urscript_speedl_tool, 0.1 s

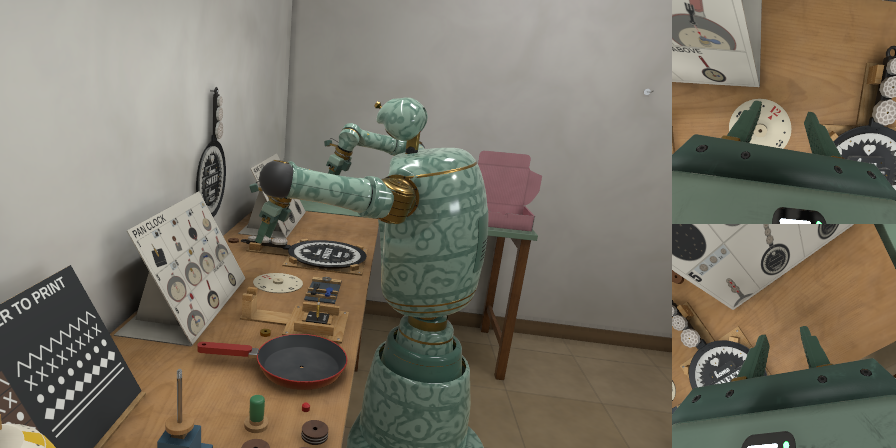R 9 416 2023, -30 94 15, 45 0 89, 44. L -185 499 1535, -32 94 9, 28 1 96, 61. Base. Camera 631, 2 28 96, 100 -8 0

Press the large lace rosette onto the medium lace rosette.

halt
